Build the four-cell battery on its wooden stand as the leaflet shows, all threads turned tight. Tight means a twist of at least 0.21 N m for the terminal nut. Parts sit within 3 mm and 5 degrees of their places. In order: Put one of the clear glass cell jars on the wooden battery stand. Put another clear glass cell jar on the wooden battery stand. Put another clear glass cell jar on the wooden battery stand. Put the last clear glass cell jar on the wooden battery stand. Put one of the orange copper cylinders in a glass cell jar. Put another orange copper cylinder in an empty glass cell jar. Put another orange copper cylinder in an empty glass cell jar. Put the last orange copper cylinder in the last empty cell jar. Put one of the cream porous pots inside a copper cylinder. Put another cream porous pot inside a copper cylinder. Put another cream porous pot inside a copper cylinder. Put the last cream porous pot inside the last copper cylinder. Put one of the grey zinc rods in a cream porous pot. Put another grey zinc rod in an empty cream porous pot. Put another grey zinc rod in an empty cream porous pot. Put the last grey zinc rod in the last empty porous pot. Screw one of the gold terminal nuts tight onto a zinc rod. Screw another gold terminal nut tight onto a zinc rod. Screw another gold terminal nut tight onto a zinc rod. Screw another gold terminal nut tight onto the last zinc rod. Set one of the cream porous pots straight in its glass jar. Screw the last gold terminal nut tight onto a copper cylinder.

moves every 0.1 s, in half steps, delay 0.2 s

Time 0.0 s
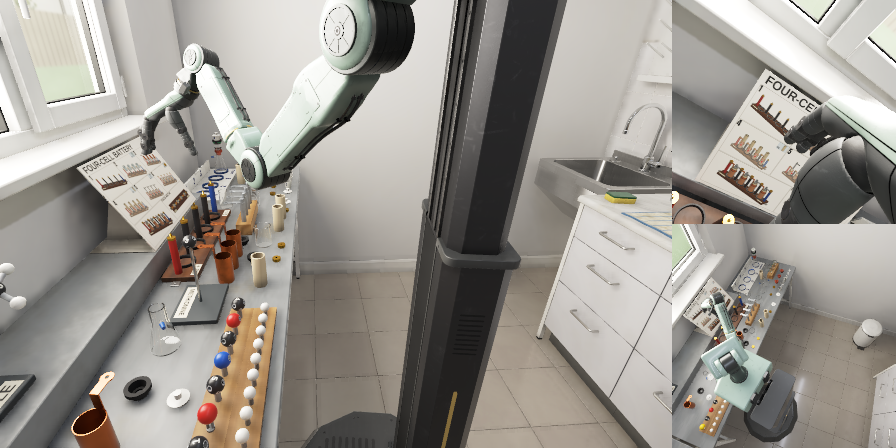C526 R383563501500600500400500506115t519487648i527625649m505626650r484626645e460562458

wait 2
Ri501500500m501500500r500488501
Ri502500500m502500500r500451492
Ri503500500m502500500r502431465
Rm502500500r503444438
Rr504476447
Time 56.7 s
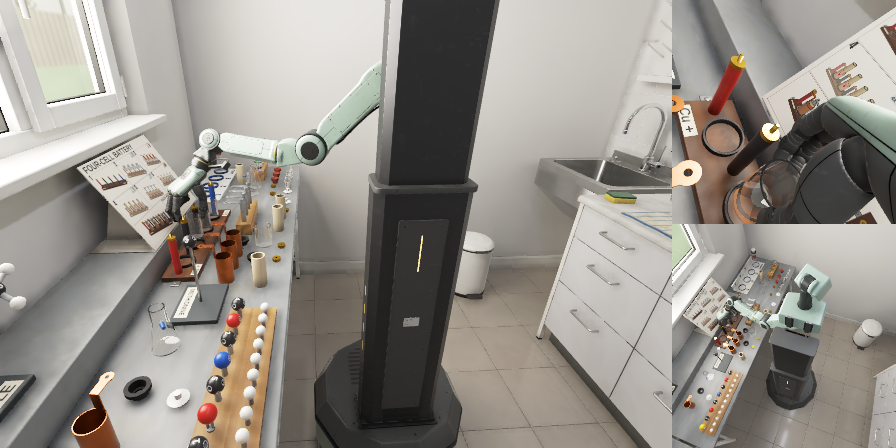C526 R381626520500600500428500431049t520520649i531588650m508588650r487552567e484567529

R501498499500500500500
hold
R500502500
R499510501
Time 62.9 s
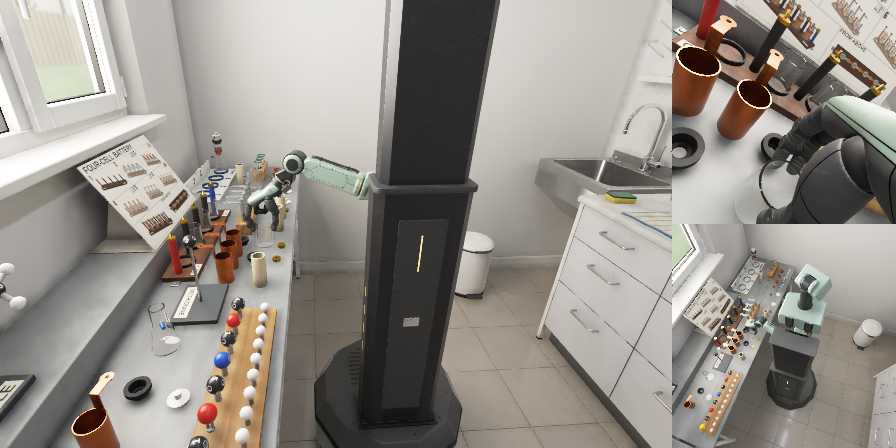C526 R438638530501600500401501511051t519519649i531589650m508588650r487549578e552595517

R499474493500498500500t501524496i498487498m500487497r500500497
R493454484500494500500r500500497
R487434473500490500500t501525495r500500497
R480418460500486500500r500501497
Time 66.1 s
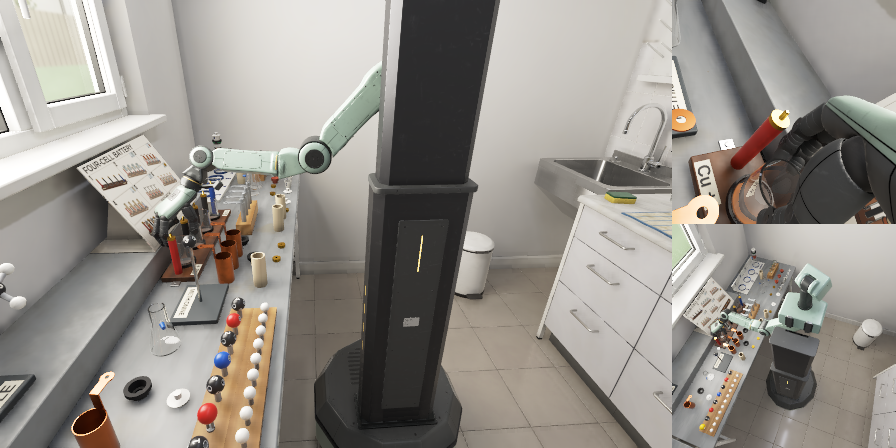C526 R382633491500600500428499430050t520519649i531588650m508588650r487551568e486570517

hold
hold
hold
R500502500500502500500t500512498i499494499m500494498
Rt500499500i500499500m500499500
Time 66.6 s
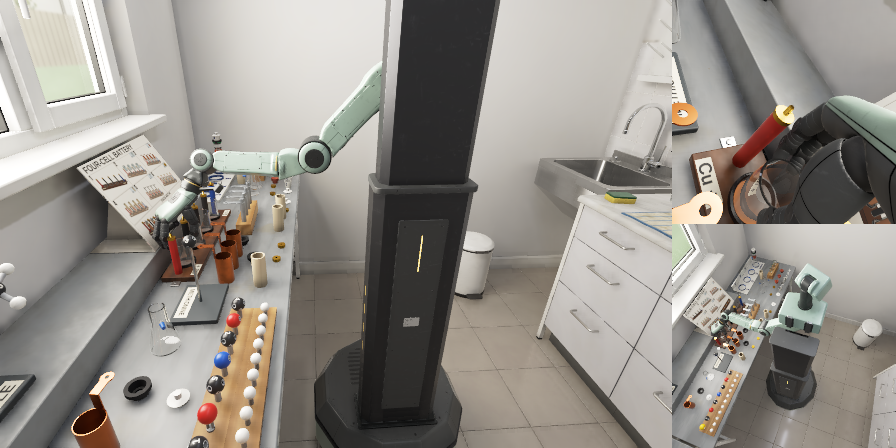C526 R382634491499600500428499430050t520519649i531588650m508588650r487551568e486570517

Ri500501500m500501500
Ri500501500
Rt500501500i500501500m500501500
Rt500499500i500501500m500501500
Rt500496500i500505500m500505500r500500501
Rt500495500i499508500m500509500r500498505
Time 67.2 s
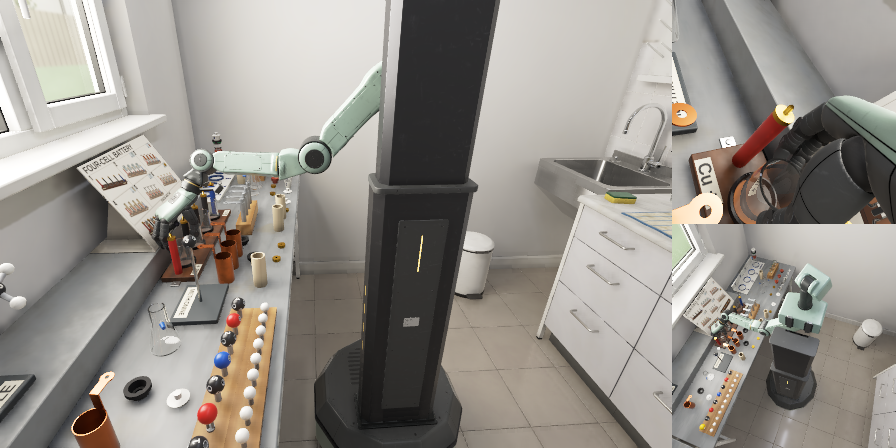C526 R382634491500600500428499431054t519517649i531591650m508590651r487551568e486570517

Rt500498500i500505500m500506500r500499506
Rt500501500m500502500r500499507
R500492500t500503500m500499499r500499506
R500480500i500499500r500499505
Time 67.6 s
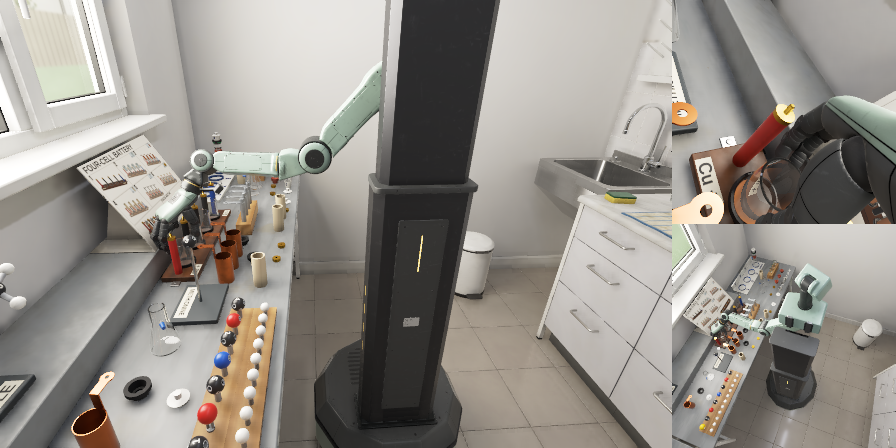C526 R382634491500600500428499431065t519514649i531597650m508598651r487550575e486570517

R506462503500508500500
R511440506500518500500t500499500i500500499m500501500
R523438511500530500500i500501500
R531448517500542500500
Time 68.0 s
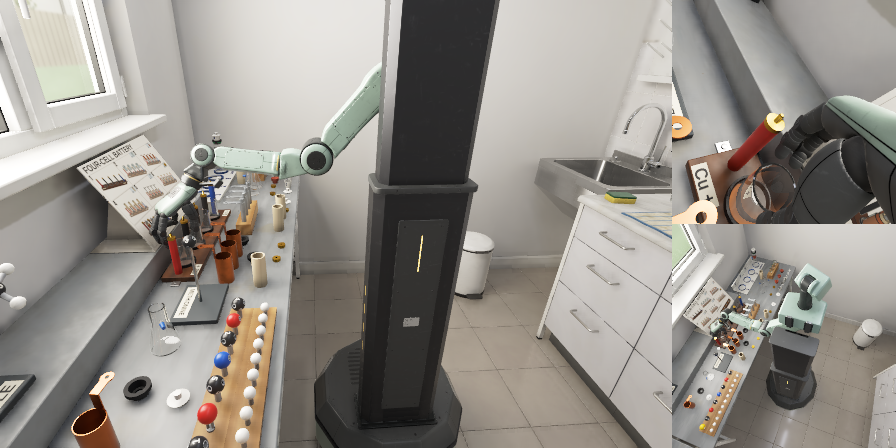C526 R383626492499600500423499436062t520516649i531596650m508597650r487549579e489573516

R538458521500550497500
R540462523500556497500
R541470524501560499500
R544480524501562499500
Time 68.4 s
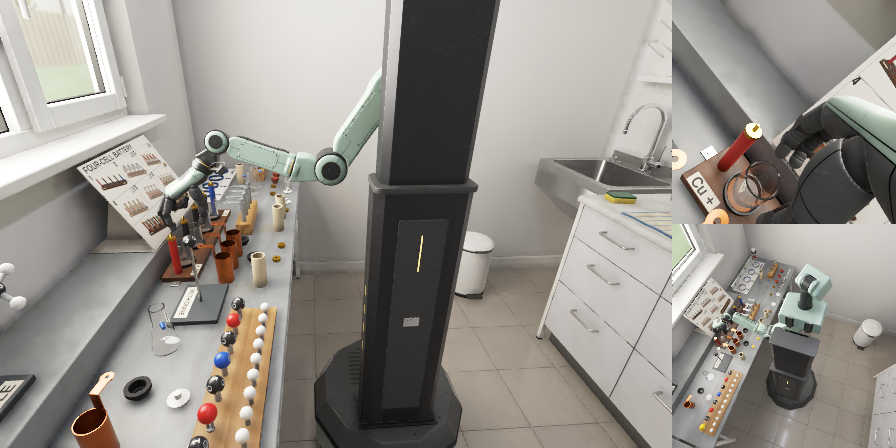C526 R391616496499600499405499468063t519515649i531598650m508597650r487549579e501581515

R544490524501562499500
R544500524501562499500
R542508526501562499500
R542514526501562499500
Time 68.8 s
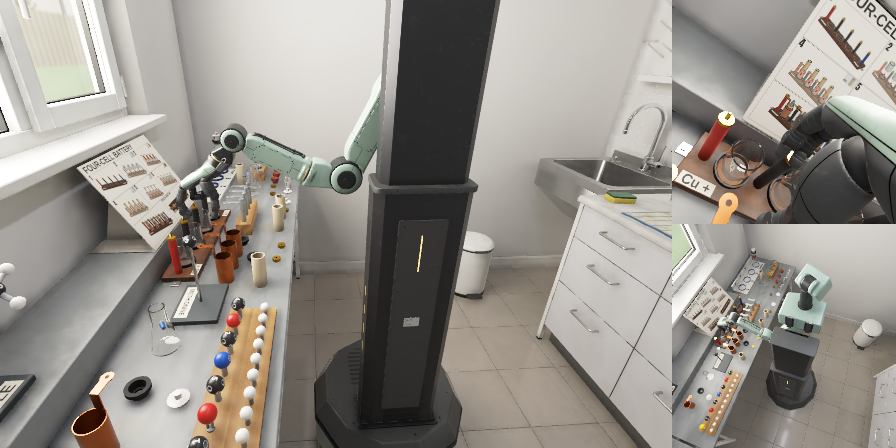C526 R400613502499600499401499515063t519515649i531598650m508597650r487549579e511586512

R544516524501562499500
R545516526501562499500
R544516524501560499500
R537514520501554499500
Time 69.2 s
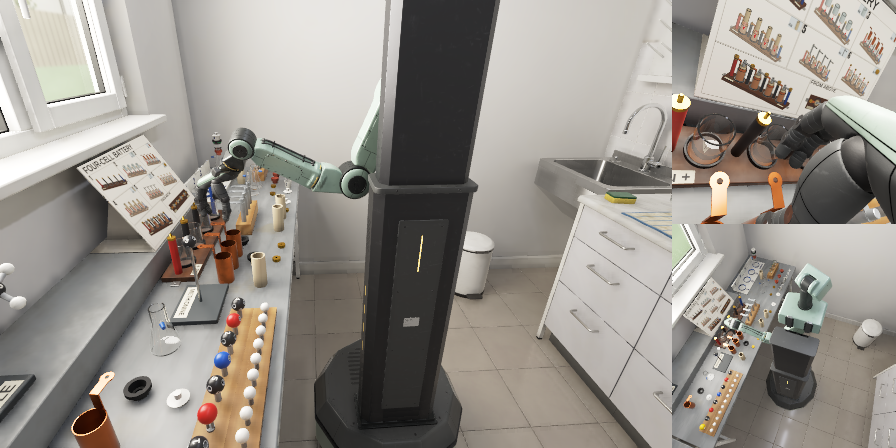C526 R410616507499600499419500558063t519515649i531598650m508597650r487549579e517588510

R530512518503544497500
R520508511500530497500
R511506506500518497500
R506502503
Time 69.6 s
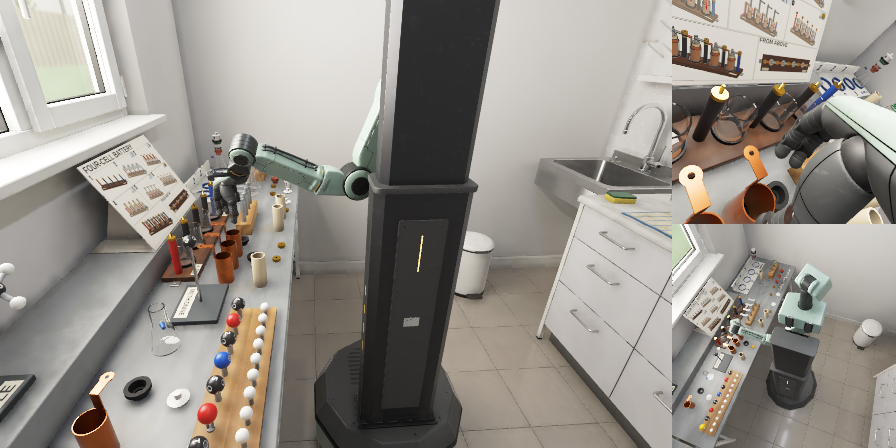C526 R416618511499600499442500582063t519515649i531598650m508597650r487549579e517588508

hold
hold
R499508501
R497520500
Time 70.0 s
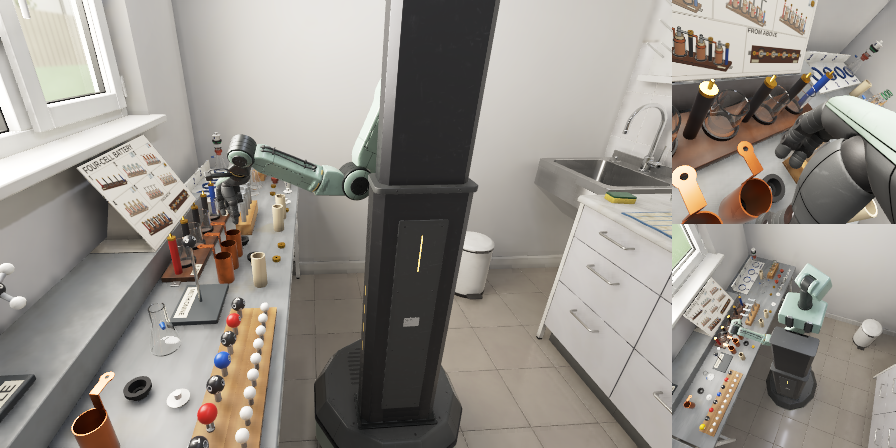C526 R417618511500600500445500584063t519515649i531598650m508597650r487549579e517588508

R499538499500502500500
R501552499
R500552500
R500546500t500502500i500498500m500498500
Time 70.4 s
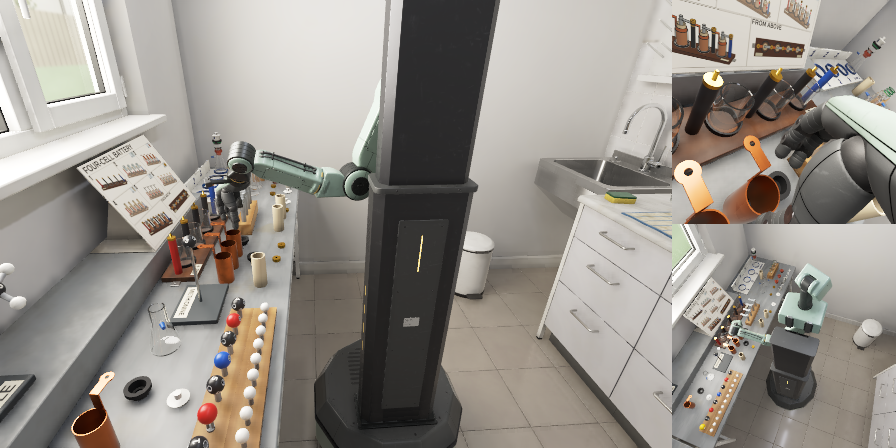C526 R417626511501600500446500584063t519515649i531598650m508597650r487549579e518589508

R500534500t500505500i500495500m500495500
R500524500t500505500i500495500
Rt500504500i500494500m500495500
Rt500504500i500494500m500495500
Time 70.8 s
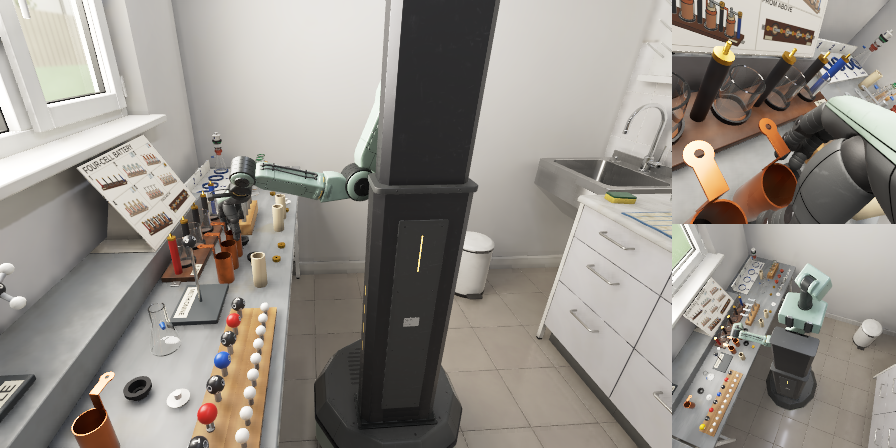C526 R417634511500600500446500584055t520519649i531593650m508593650r487549579e519589509

Rt500504500i500494500m500495500
Rt500504500i500493500m500495500
Rt500504500i500493500m500501500
Rt500500499i500498500m500499500
